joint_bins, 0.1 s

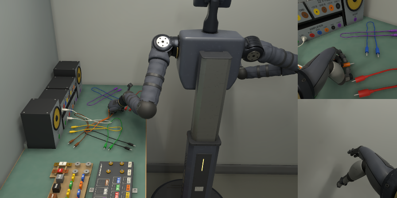R joints 21 73 -71 138 -47 -67 105, 447 -254 203, 71 0 -71, 71 0 71, 96, tips 15 -12 123, 21 106 124, 4 106 125, -13 107 122, -28 104 102. L joints -50 12 27 119 -5 -40 89, 239 477 -3, 46 -9 -89, -21 -98 -1, 8, tips 17 -30 106, 18 -63 107, 7 -43 73, -10 -40 65, -22 -39 59. Torso joints 833. Base. Camera -1297 324 929, 88 -3 -48, -2 -100 2

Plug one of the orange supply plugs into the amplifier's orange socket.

128 128 128 128 127 128 128 255 128 128 128 128 128 128 128 128 128 128 128 128 128 128 128 128 128 128 127 128 129 128 27 128 128 128 128 128 128 128 128 128 128 128 128 128 128 128 129 128 128 128
